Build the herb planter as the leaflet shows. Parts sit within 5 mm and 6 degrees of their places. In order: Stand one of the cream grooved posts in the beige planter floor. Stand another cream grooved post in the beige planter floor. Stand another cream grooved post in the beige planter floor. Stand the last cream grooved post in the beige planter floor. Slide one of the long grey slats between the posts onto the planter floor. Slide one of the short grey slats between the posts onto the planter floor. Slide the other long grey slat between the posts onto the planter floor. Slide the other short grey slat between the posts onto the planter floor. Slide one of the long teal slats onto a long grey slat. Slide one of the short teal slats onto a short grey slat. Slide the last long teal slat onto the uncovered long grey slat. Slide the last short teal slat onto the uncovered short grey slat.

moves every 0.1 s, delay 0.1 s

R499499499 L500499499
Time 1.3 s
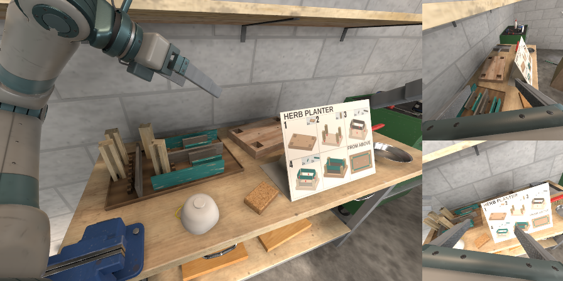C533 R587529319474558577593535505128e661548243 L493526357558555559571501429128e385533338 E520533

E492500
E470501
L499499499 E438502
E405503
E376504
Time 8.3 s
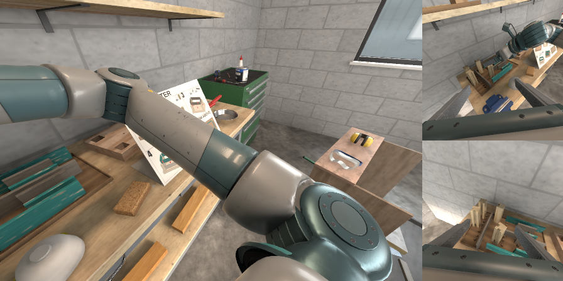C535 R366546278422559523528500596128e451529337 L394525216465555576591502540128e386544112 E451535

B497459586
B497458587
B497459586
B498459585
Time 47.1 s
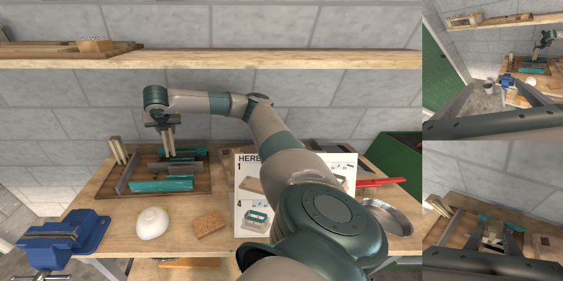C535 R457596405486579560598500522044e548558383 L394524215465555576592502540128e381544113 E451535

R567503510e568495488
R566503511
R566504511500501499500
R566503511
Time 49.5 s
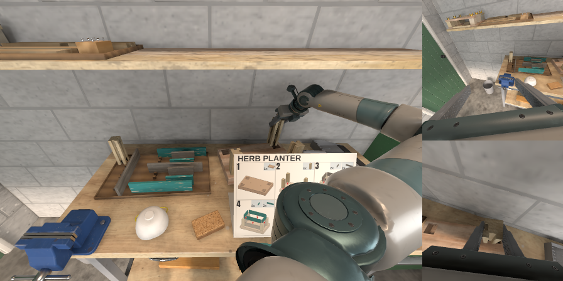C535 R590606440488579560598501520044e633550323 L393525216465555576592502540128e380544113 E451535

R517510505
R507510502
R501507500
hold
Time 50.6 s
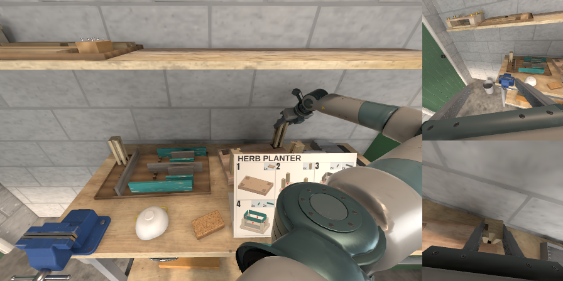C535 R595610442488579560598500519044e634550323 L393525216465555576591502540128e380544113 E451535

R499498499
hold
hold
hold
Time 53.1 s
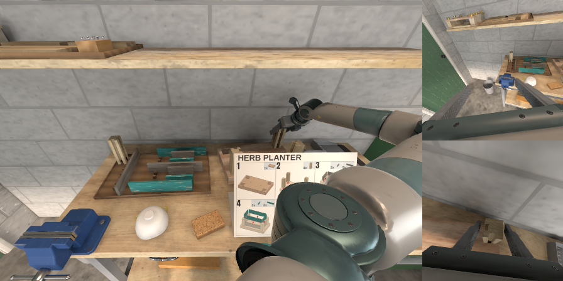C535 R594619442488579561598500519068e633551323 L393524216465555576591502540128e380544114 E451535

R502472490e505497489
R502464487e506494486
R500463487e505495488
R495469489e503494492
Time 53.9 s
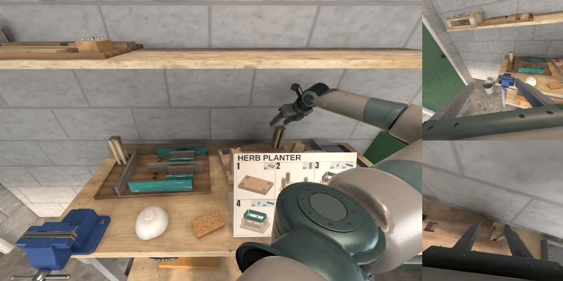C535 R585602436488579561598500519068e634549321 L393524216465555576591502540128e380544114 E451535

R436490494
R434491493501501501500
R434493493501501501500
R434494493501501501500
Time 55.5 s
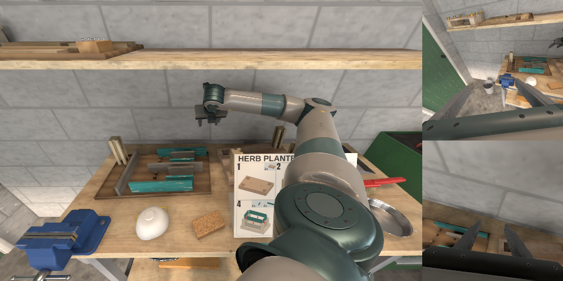C535 R491597425490574566599500515068e581559374 L393525216465555576591502540128e381544113 E451535

R435500489
R435500489502501500500
R435500489
R435500489
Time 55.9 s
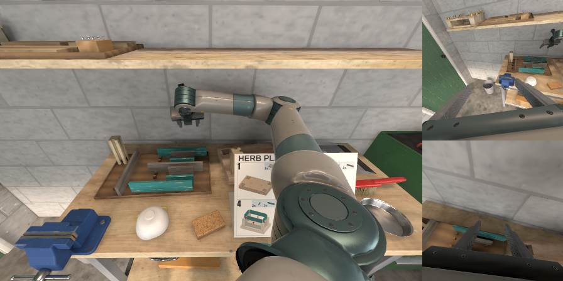C535 R468597422491573568599500513068e557561382 L393524215465555576591502540128e380544114 E451535

R435500489502500501500
R436501489502501501500e431503503
R436501490e431501499
R436501490502501501500e432500496 Le500500500
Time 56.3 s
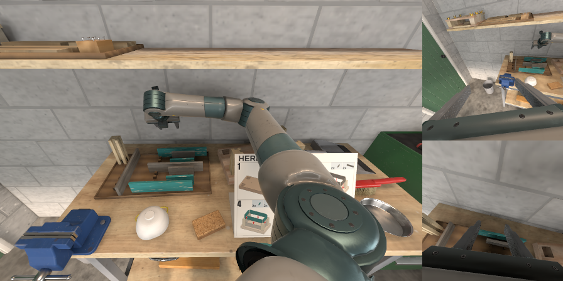C535 R444598418492572569599500512068e533563384 L394525215465555576591502540128e381545113 E451535

R436501490
R435502490502500501500
R435501491502500501500e436489486
R436502491502501500500e434487481
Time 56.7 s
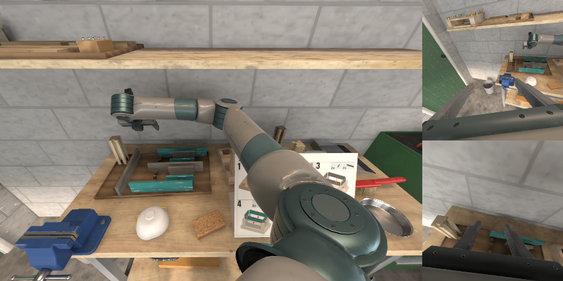C535 R421599415492571570599500511068e510561380 L394524215465555576591502540128e381544114 E451535

R436501492e436490478 Le499500501
R436502492e436496473
R437504493501500501500
R440504495
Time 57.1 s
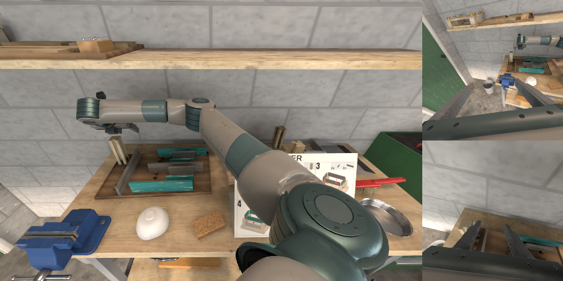C535 R398600413494570571600499510068e487559371 L394525215465555576591502540128e381544114 E451535

R449506497
R460507499501499501500
R476508501
R490509504
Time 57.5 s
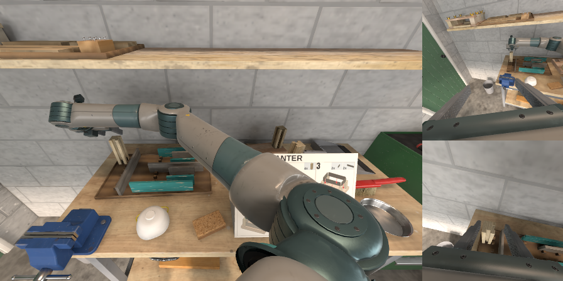C535 R382602412494570572600499510068e472559361 L394525215465555576591502540128e381544114 E451535

R499507504
hold
hold
hold
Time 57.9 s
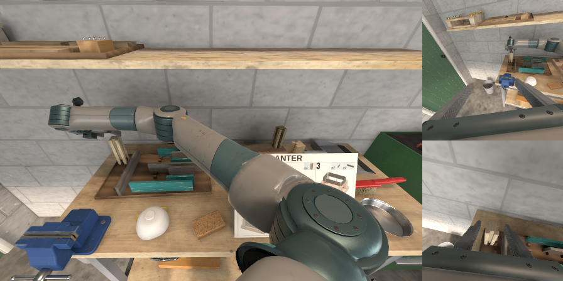C535 R381604412493569572599500510068e471560361 L394524215465555576591502540128e381544114 E451535

hold
hold
R503499500
R504499500
hold
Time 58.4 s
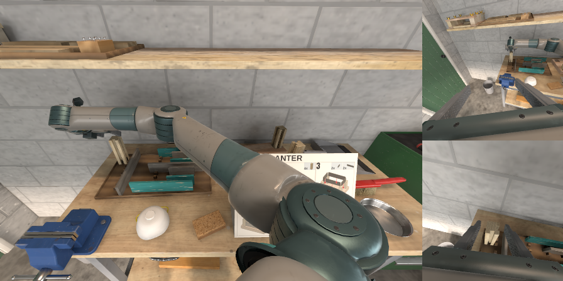C535 R381604412493569572599500510068e471560361 L394525215465555576591502540128e381544114 E451535

hold
hold
R502505503
R502512506
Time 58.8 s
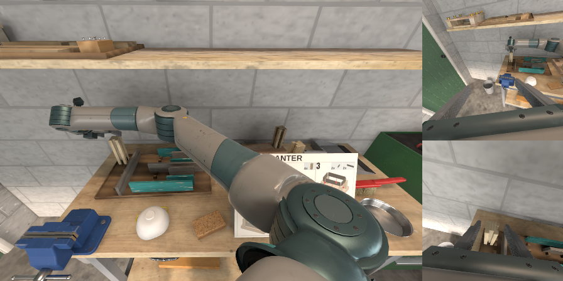C535 R381605413493569572599500510068e472560361 L394525215465555576591502540128e381544114 E451535

R502523511
R501530514
R500532514
R500529512
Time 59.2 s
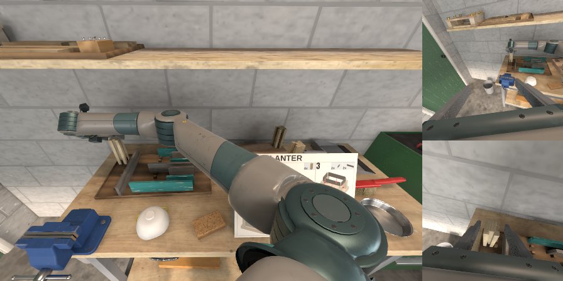C535 R381614417493569572599500510068e471565360 L394525215465555576591502540128e381544114 E451535

R501522509499500501500
R501514506
R501506504
R502503501500500500500
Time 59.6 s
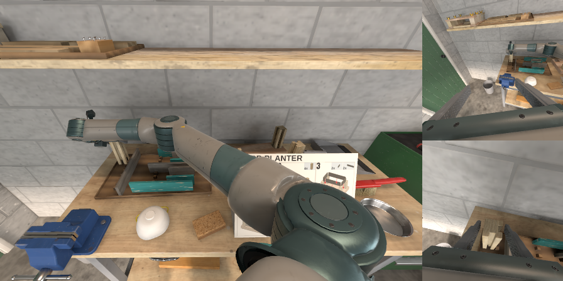C535 R381621420493570571600500510068e470569359 L394525215465555576591502540128e381544114 E451535

R502500500
hold
hold
R502499500500500500460
R502499500500500500460
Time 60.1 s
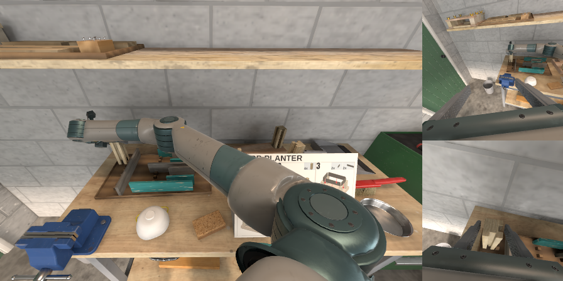C535 R381621420493570571600500510068e470569359 L394525215465555576591502540128e381544114 E451535

R502499500500500500460
R502499500500500500460
R502498500500500500490
R502492500500500501490
R502483500500500501490
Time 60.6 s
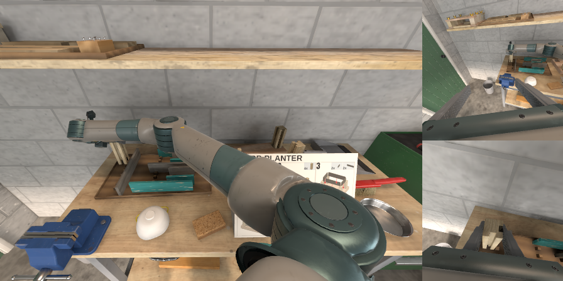C535 R381621420493570571599500510044e470569359 L394525215465555576591502540128e381544114 E451535

R503468500
R507456501500500500500
R518451503
R531455506
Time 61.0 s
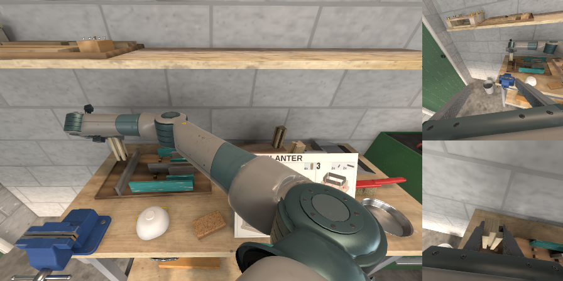C535 R382610420493570571599500510044e473562362 L394525215465555576591502540128e381544114 E451535

R547464509500500500500
R558472510500499500500
R565479508
R568485506
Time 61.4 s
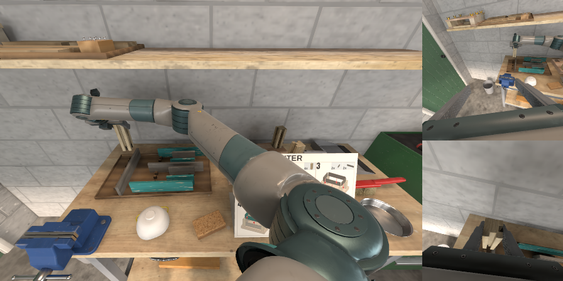C535 R398598423492569572599501511044e492557374 L394525215466555576592502540128e381544114 E451535

R569489504499499500500
R569492503
R570495502499499499500
R570497501500499499500
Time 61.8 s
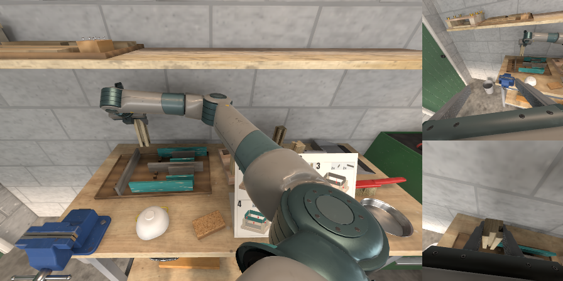C535 R421594424490570571599501513044e515557382 L394524215466555576592502540128e381544113 E451535

R570499501
R570500501499499500500e567500505
R570502501499499500500e567500501
R570502501e569498498
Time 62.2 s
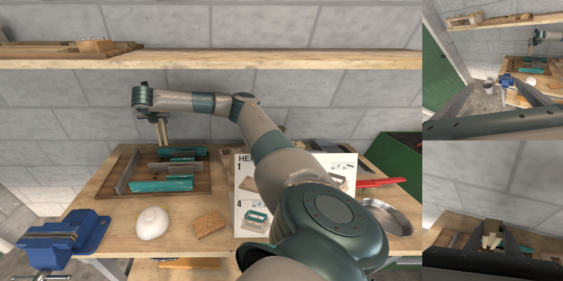C535 R445593425489570571599501514044e540557384 L394525215466555576592502540128e381544113 E451535

R570504501500499499500
R569504501
R568506502499499500500
R568507502499499500500
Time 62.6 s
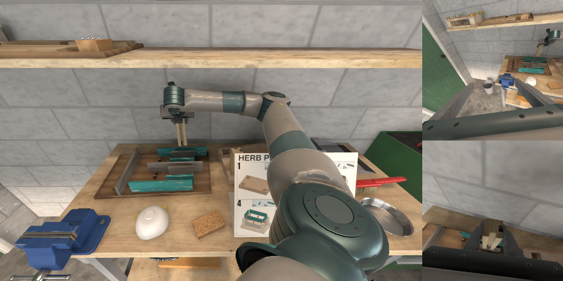C535 R469594425489570571599500516044e565557380 L394524215465555576592502540128e380544114 E451535

R568508503500498500500
R567509503
R567510503
R566511503500499500500
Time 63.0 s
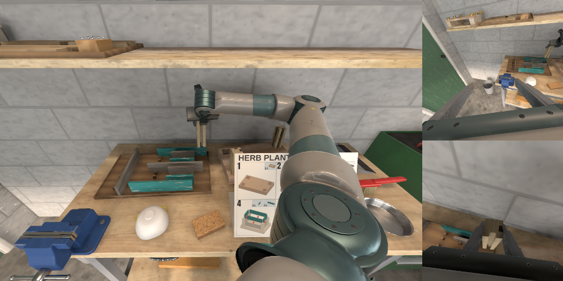C535 R493597427487570571598500518044e589557371 L393524215465555576592502540128e380544114 E451535

R564513504
R559513504
R547514503
R534514502
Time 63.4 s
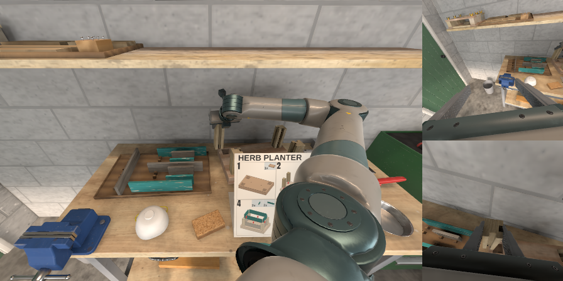C535 R515602428486570571598501519044e607555358 L393524216465555576592502540128e380544114 E451535

R518514501
R508513500
R502509499
hold
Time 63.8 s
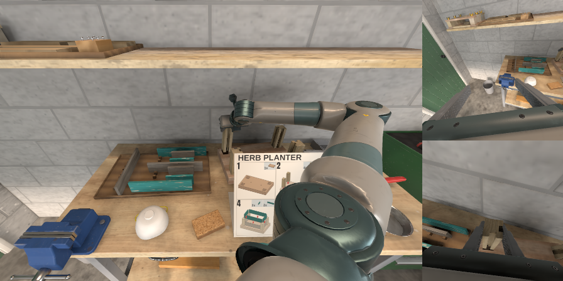C535 R521608429486570570598500519044e611554355 L393524216465555576591502540128e380544114 E451535

hold
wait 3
R500498499
R499498499
hold
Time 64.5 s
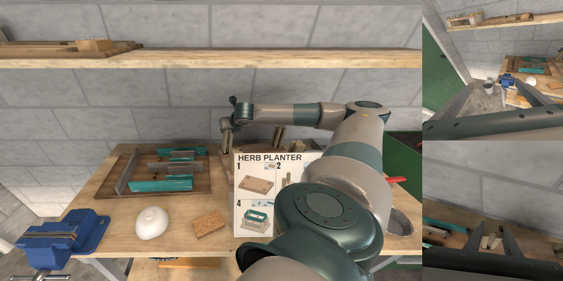C535 R521608429486570570598500518044e611554355 L393524216465555576591502540128e380544114 E451535

hold
hold
R501499499500499499500
R501500499
R501503499
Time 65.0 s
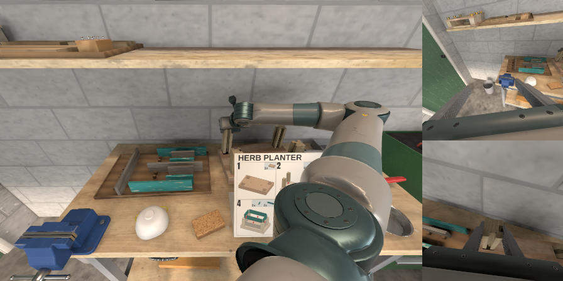C535 R521608429486570570598500519044e610554355 L393524216465555576591502540128e380544114 E451535

R501507499
R500511499
R500513498
R500515498
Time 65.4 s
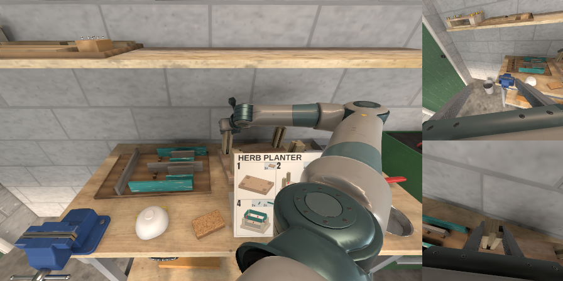C535 R521612429486570570598500519044e610555355 L393524216465555576591502540128e380544114 E451535

R500516499
R500515499
R501511499
R501506499
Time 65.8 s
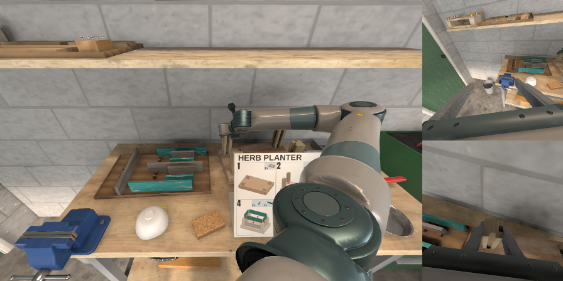C535 R521617429487570570598500519044e609555356 L393524216465555576591502540128e380544114 E451535

hold
hold
hold
R500499499
R500499499500500500520
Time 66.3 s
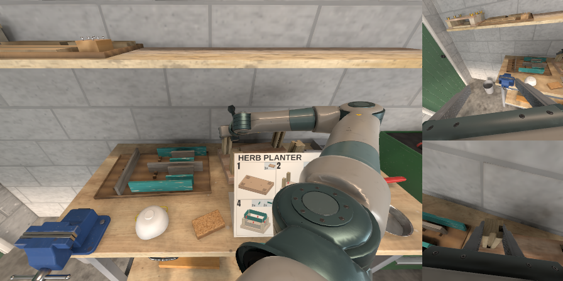C535 R521619429486570570598500519044e609555356 L393524216465555576591502540128e380544114 E451535

hold
hold
hold
R501498499
